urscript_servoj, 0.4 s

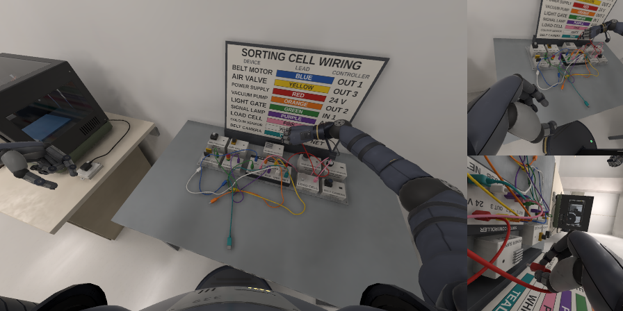R joints 55 42 -62 57 -52 55 35, 679 -238 952, 71 30 -64, -38 93 2, 1, tips 17 35 124, 16 58 126, 7 45 63, -10 43 56, -22 41 51. L joints 82 103 -83 101 -40 78 173, 340 412 1154, -41 -64 -65, -91 35 23, 16, tips 14 -25 125, 15 -68 126, 6 -43 74, -10 -40 66, -21 -39 59. Torso joints 790. Base. Head 0 50. Camera 127 0 1496, 64 0 -77, 0 -100 0
servoj([0.9647, 0.7305, -1.0782, 1.0015, -0.9104, 0.9601, 0.6194]) # right
rq_move(252) # right
set_thumb([0.017, 0.035, 0.124]) # right
set_index([0.016, 0.058, 0.126]) # right
set_middle([0.007, 0.045, 0.063]) # right
set_ring([-0.010, 0.043, 0.056]) # right
set_little([-0.022, 0.041, 0.051]) # right
servoj([1.4242, 1.7968, -1.4434, 1.7570, -0.7017, 1.3613, 3.0167]) # left
rq_move(213) # left
set_thumb([0.014, -0.025, 0.125]) # left
set_index([0.015, -0.068, 0.126]) # left
set_middle([0.006, -0.043, 0.074]) # left
set_ring([-0.010, -0.040, 0.066]) # left
set_little([-0.021, -0.039, 0.059]) # left
set_torso([0.790])
set_base([0.000, 0.000, 0.0000])
set_head([0.0001, 0.8811])

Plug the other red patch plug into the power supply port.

servoj([0.9036, 0.6385, -1.0343, 0.8393, -0.8751, 0.9730, 0.4276]) # right
rq_move(254) # right
set_thumb([0.017, 0.048, 0.120]) # right
set_index([0.018, 0.044, 0.121]) # right
servoj([1.4241, 1.7964, -1.4440, 1.7561, -0.7008, 1.3617, 3.0158]) # left
rq_move(214) # left
set_thumb([0.015, -0.025, 0.125]) # left
set_middle([0.006, -0.043, 0.073]) # left
set_ring([-0.010, -0.041, 0.066]) # left
set_base([0.000, 0.000, 0.0002])
